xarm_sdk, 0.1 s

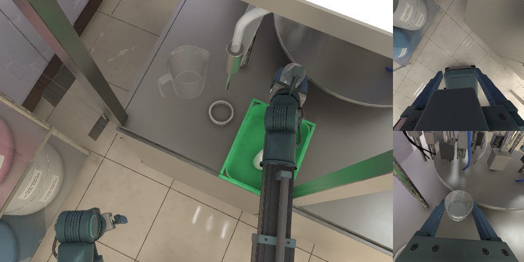R 757 -609 960, 57 -56 -60, -70 -71 -1, 59. L 559 -3 866, 0 0 -100, 0 -100 0, 80. Camera 480 -226 1791, 26 -10 -96, -35 -94 0
right.set_servo_cartesian([757.4, -609.1, 959.5, -179.1, -52.8, -45.4])
right.set_gripper_position(629)
left.set_servo_cartesian([558.8, -2.5, 865.8, -179.9, 0.1, 0.0])
left.set_gripper_position(850)

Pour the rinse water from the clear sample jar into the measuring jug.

right.set_servo_cartesian([752.8, -588.7, 961.9, -179.1, -53.4, -44.9])
right.set_gripper_position(564)
left.set_servo_cartesian([558.9, -2.4, 865.9, -180.0, 0.0, 0.0])
